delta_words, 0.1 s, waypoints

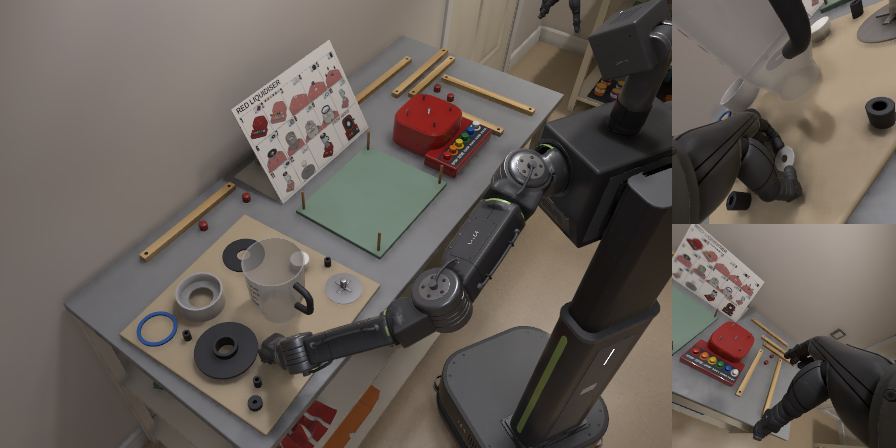R 541 765 1359, 0 100 0, -69 0 72, 81, tips 13 -10 103, 18 89 104, 3 90 105, -11 90 102, -24 88 86. L -138 1199 671, 0 100 0, 65 0 -76, 15, tips 14 -19 91, 15 -57 92, 5 -37 58, -8 -34 52, -18 -34 47. Base. Camera 2051, -1 74 67, 100 1 0

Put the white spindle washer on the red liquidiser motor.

R right 1 away 1 tipaway 0t500500500i500500500r500500500 L up 15 tipaway 0 close 15t500498499i500505499m500500497r500500497l500501499 B500500500
